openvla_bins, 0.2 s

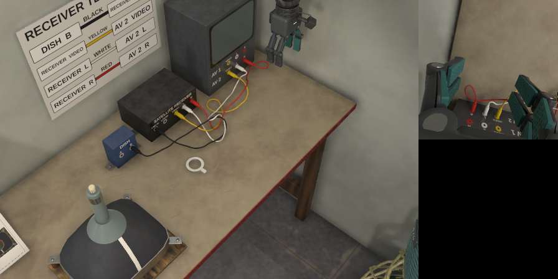R 225 -262 1464, 6 66 75, -66 59 -47, 80. Base. Camera 1119, -3 -64 -77

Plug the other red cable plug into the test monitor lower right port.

done
